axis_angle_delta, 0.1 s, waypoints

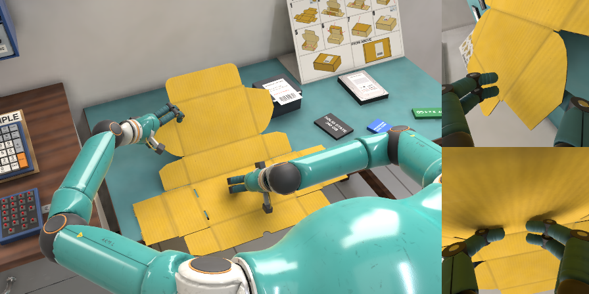R 528 -17 9, 70 10 -70, -1 99 14, 29, tips 0 -24 129, 12 22 128, -12 23 130. L 699 124 125, 44 -76 -48, 11 58 -81, 50, tips 0 35 130, 12 -32 131, -12 -32 131. Base. Camera -260 326 952, 69 -24 -69, -37 -93 -4

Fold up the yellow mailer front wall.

right position: -0.3 -0.2 -1.0; rotation: -0.88 0.48 -0.03 1.4; gripper: 3.1; thumb: 0.0 0.0 0.0; index: 0.0 0.3 0.6; middle: 0.0 0.0 0.0
left position: -3.2 0.2 2.0; rotation: 0.06 -0.68 -0.73 10.4; gripper: 4.8; thumb: 0.0 -0.2 -0.1; index: 0.0 0.0 0.0
base: 0.1 0.0 0.0
